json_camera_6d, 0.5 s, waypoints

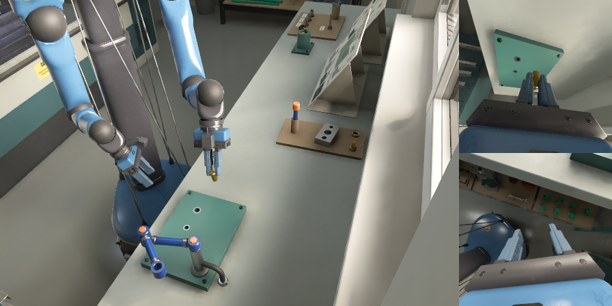R -275 80 1239, 51 65 56, 8 61 -79, 54. L -45 52 1054, 4 97 26, 96 4 -29, 15. Base. Camera 886, -6 -74 -67
{"right": {"position": [-0.275, 0.080, 1.239], "rotation": [0.854, -0.452, -0.258, 0.083, 0.608, -0.789], "gripper": 0.054}, "left": {"position": [-0.045, 0.052, 1.054], "rotation": [0.289, -0.256, 0.922, 0.956, 0.039, -0.289], "gripper": 0.015}, "base": [0.000, 0.000, 0.000]}

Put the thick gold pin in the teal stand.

{"right": {"position": [-0.275, 0.080, 1.239], "rotation": [0.854, -0.452, -0.258, 0.083, 0.608, -0.789], "gripper": 0.054}, "left": {"position": [-0.103, 0.113, 1.060], "rotation": [-0.044, -0.083, 0.996, 0.992, -0.119, 0.034], "gripper": 0.000}, "base": [0.000, 0.000, 0.000]}
